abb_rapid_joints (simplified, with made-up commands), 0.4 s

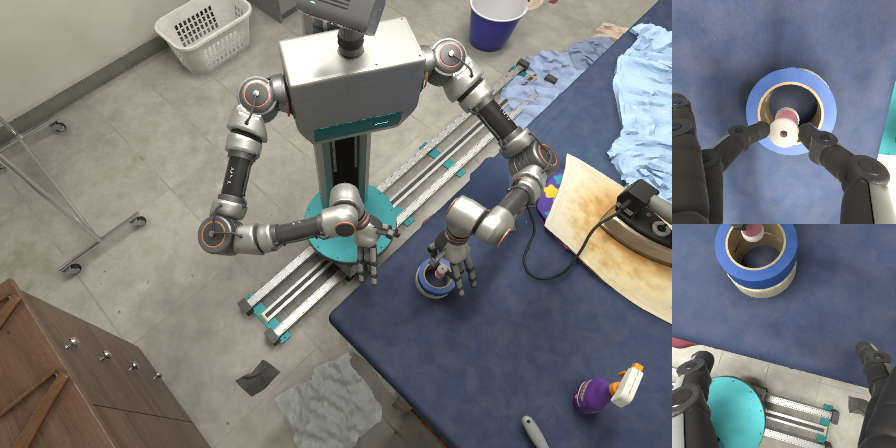R joints 62 31 -69 120 -126 78 -57, 470 -9 882, 36 41 -84, 75 -66 0, 126, tips 0 -74 145, 23 103 129, 0 72 147, -23 103 129. L joints 62 32 -56 99 -115 99 -98, 554 131 890, 15 -11 -98, -88 -46 -9, 24, tips 0 21 145, 23 -87 141, 0 -20 146, -23 -90 139. Torso joints 643. Base. Camera 934 -221 2006, -47 8 -88, 23 97 -4
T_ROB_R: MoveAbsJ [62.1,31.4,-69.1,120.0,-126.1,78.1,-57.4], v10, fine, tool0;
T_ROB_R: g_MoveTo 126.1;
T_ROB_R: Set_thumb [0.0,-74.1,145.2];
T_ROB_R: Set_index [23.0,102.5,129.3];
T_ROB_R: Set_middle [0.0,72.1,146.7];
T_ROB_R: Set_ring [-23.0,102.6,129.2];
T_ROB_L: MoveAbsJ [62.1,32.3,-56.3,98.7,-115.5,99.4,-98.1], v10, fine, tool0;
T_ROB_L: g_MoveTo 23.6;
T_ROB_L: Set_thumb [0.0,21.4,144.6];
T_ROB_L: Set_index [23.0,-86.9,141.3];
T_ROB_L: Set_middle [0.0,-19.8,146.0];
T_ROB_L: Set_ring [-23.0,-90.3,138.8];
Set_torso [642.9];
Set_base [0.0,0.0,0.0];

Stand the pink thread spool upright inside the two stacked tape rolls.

T_ROB_R: Set_thumb [0.0,-73.2,145.1];
T_ROB_R: Set_index [23.0,102.5,129.5];
T_ROB_R: Set_middle [0.0,71.4,146.8];
T_ROB_R: Set_ring [-23.0,102.6,129.5];
T_ROB_L: MoveAbsJ [61.8,32.2,-56.5,98.5,-115.5,99.0,-98.5], v10, fine, tool0;
T_ROB_L: g_MoveTo 8.2;
T_ROB_L: Set_thumb [0.0,14.5,142.8];
T_ROB_L: Set_index [23.0,-89.2,140.2];
T_ROB_L: Set_middle [0.0,-9.7,143.1];
T_ROB_L: Set_ring [-23.0,-88.0,139.7];
Set_base [-0.1,0.1,0.0];
